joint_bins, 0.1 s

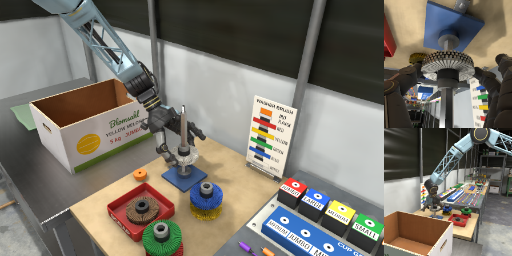R joints -36 65 -7 80 -43 46 36, 800 268 112, 30 -50 -81, 86 51 1, 90, tips 0 -58 176, 30 96 176, 0 56 178, -30 96 176. Torso joints 632. Camera 441 -408 664, 43 74 -51, 86 -51 0

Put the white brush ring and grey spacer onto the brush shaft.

128 134 127 124 128 126 130 126 128 124 129 128 128 128 128 135 130 128 128 128 128
